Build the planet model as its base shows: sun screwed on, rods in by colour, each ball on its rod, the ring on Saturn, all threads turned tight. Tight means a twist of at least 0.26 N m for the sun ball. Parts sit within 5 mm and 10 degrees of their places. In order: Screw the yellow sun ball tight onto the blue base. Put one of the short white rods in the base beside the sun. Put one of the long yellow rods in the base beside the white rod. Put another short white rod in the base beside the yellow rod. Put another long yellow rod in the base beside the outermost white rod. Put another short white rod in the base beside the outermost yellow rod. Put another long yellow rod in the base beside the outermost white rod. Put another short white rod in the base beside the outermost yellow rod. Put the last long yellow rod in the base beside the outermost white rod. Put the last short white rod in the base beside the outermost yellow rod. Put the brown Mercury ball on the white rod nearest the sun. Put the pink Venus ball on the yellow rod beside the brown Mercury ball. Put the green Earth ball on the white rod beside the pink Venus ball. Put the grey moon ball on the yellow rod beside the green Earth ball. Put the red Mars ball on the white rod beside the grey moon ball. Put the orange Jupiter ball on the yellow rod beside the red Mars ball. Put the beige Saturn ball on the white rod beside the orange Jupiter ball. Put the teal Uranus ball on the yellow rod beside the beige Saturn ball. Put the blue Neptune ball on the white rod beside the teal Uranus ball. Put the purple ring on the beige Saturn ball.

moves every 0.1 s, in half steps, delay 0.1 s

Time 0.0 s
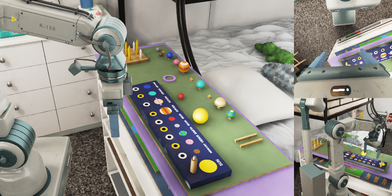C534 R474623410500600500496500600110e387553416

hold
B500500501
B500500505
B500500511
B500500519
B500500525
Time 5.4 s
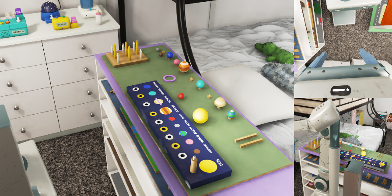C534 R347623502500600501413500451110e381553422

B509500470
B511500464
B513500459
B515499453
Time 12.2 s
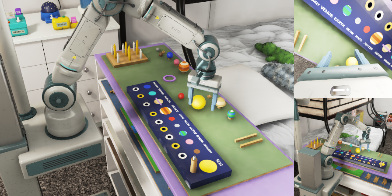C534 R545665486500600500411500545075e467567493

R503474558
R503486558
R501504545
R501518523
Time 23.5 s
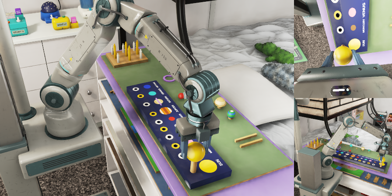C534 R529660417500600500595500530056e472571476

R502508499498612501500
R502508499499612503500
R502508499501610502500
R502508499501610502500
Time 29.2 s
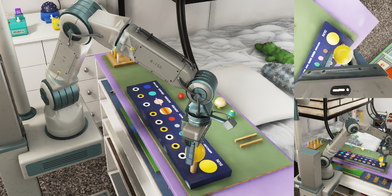C534 R529660416500600500454499411068e453569448

R502500503
R500502500500500500497
hold
R500500500500500500497
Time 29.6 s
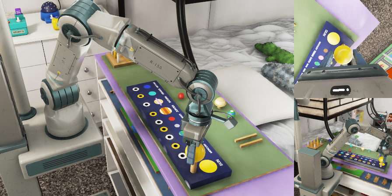C534 R529660416500600500455500411065e453570446

hold
R500500500500502500497
hold
R499500503500500500497
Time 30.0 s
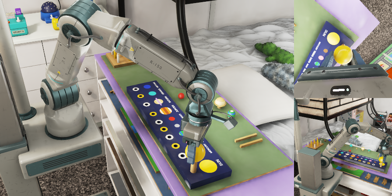C534 R529660416500600500454500411059e453570446

hold
R499498503500500500497
hold
R500500500500524500500
R500500500500568500500
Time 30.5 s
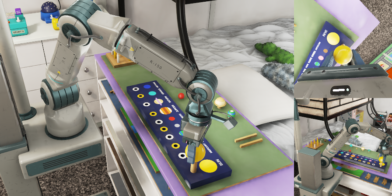C534 R529660416500600500454500411057e453570446

R500500500498602501500
R500500500499614503500
R500500500501614502500
R500500500499614503500
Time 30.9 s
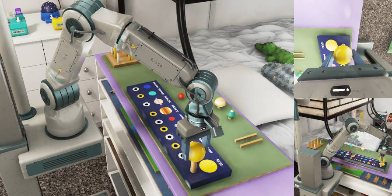C534 R529660416500600500407500464057e455569450

R500500500499616503500
R500500500499616503500
R498500501499614503500
R498500501499614503500
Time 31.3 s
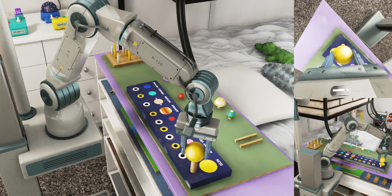C534 R529660416501600500410500544057e457568455

R498500501499616503500
R498500501499616503500
R498500501501614502500
R498500501501614502500
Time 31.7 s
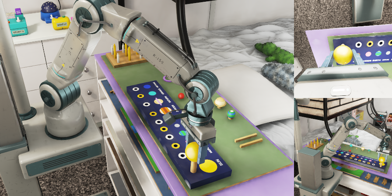C534 R529660416500600499472501596057e460567460

R498500501501614502500
R501502502501616502500e510504512
R501502502501616502500
R501502502501614502500
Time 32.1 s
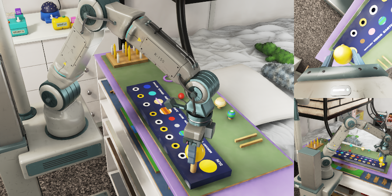C534 R529660416500600500551500586057e463568463

R500502500500614500500
R500502500500616500500
R500502500498616501500
R500502500499614503500
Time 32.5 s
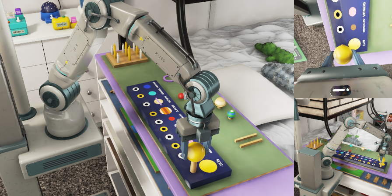C534 R529660416500600500595500531057e465568467

R500502500501614502500
R500502500501616502500
R500502500498616501500
R500502500499614503500
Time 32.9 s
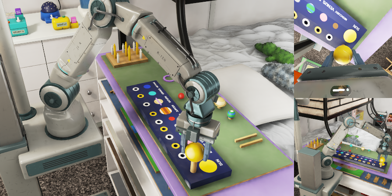C534 R529660416500600500581500442057e469570472

R500502500501614502500
R500502500500616500500
R500502500498616501500
R500502500499614503500
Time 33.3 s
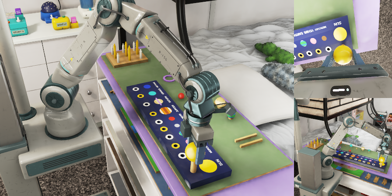C534 R529660416500600500512500401056e472571477

R500502500498590501500
R500502500498546501500
hold
R500502500500502500500
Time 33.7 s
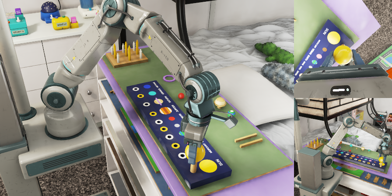C534 R529660416500600500462500407056e476574481

hold
hold
R500500500500498500512
hold
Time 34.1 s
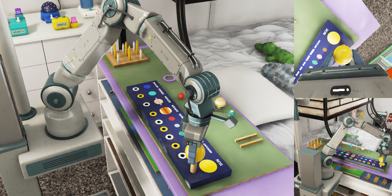C534 R529660416500600500461500408056e476574481

hold
R500500500
R500500500500490500500
R500500500500476500500
R500500500500450500500
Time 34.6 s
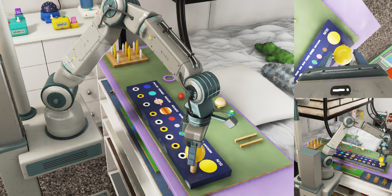C534 R529660417500600500464500407068e476573481

R500500500500418500500
R500500500500396500500
R500500500500388500500
R500498500502388499500
